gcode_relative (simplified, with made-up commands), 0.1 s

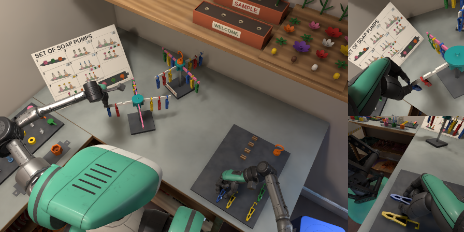R 365 -279 23, -48 14 -87, 26 96 0, 9, tips 15 30 124, 15 63 126, 7 44 74, -10 41 66, -21 39 59. L 514 299 195, -1 -4 -100, -83 -56 3, 0, tips 15 -36 124, 16 -57 126, 6 -45 62, -10 -42 56, -22 -42 51. Base. Camera -103 -246 1181, 54 20 -82, 35 -94 0

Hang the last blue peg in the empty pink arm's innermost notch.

T1 G91 G1 X0.0 Y0.0 Z0.0 A0.0 B0.0 C0.0 S0.7
T1 M100 (thumb) 1.0 0.5 0.1
T1 M100 (index) 0.9 -1.9 0.1
T2 G91 G1 X-1.0 Y-0.1 Z-2.6 A0.0 B0.0 C0.0 S0.1
